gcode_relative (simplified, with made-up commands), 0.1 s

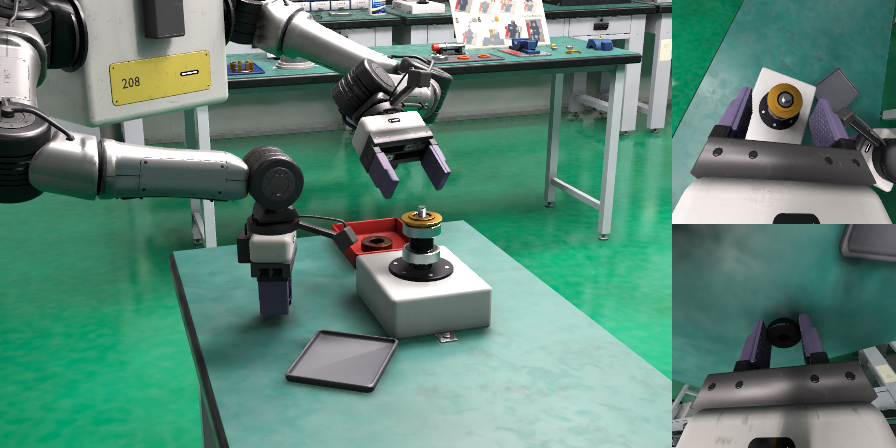R 528 -153 29, 0 0 -100, 66 -75 0, 37. L 635 14 182, 77 -27 -57, -33 -94 0, 72. Base. Camera 1361 -900 521, -65 68 -33, 73 69 -2

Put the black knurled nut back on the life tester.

T1 G91 G1 X6.5 Y7.9 Z19.4 A0.0 B0.0 C1.6 S27.1
T2 G91 G1 X-7.1 Y19.5 Z7.0 A0.0 B0.2 C1.7 S71.6
